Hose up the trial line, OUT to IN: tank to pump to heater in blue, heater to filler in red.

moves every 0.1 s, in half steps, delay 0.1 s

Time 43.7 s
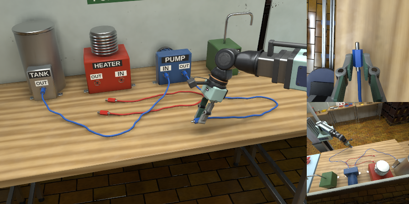C532 R539653469465593489472500596018e580599461

R413482570501548501500
R416492567501550501500
R420500562500548500500
R424504561500548500500
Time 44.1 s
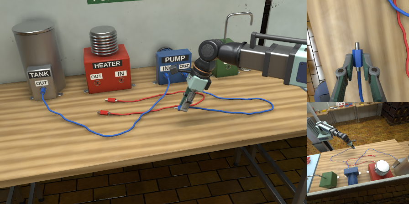C532 R525649481463593500499500600018e567595467

R429504557500548500500
R432504557501550501500
R435504554501550501500
R433504553501548501500
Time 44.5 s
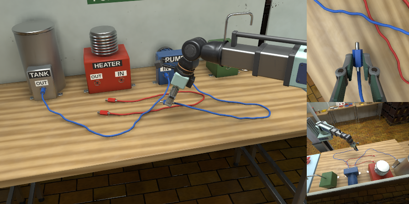C532 R512649490464593510527500596018e554596471

R435502551500548500500
R435502551500548500500
R433502553500548500500
R433504553500548500500
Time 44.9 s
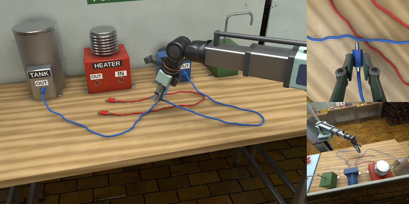C532 R501650499468593520552500585018e541596475

R432504554500550500500
R429504557500550500500
R427504560501548501500
R424506566501548501500
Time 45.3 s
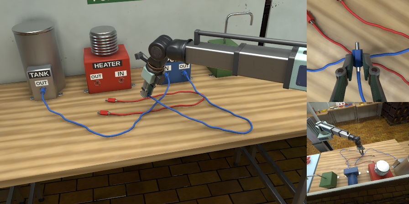C532 R490651508475593528574500567018e526597480

R421508569500548500500
R420512576500548500500
R422514580500546500500
R429518582500542500500
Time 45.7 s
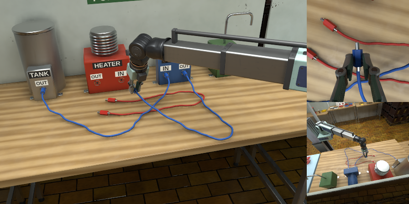C532 R477652519483593534589500545018e508598488

R440520578501536501500
R457524572500526500500
R472524561
R485518540
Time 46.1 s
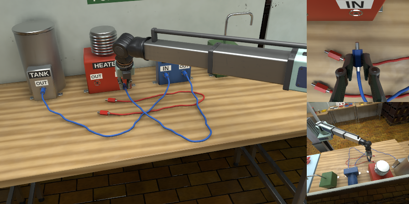C532 R467655532491593537597500524018e493601499

hold
hold
hold
R498500517500502500500
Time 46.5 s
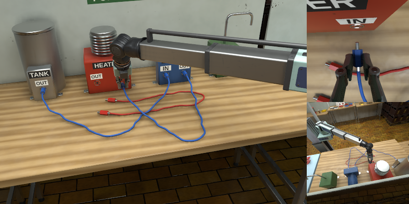C532 R465658537492593536598500522018e491603504

R495500533
R492500541
R492500536
R493498529
